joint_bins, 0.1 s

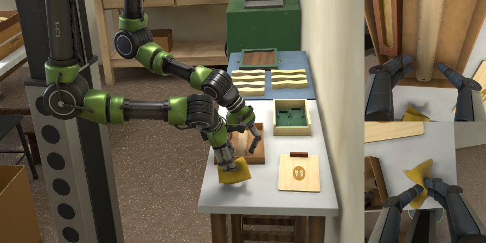R joints -16 -13 99 45 -68 82, 414 -46 81, 28 11 -95, 13 -99 -8, 0, tips 0 -11 145, 12 4 146, -12 5 146. L joints -18 -16 95 -24 -46 -141, 397 151 30, -1 0 -100, 99 16 -1, 47, tips 0 33 145, 12 -31 147, -12 -31 146. Torso joints 804. Base. Camera 742 -1304 826, -32 85 -42, 95 31 -7

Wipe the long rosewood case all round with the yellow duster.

128 128 128 128 128 128 0 128 128 128 128 128 128 128 128 128 128 128 126 127 130 129 95 128 128 128 128 128 128 128 128 128 128 128 128 128
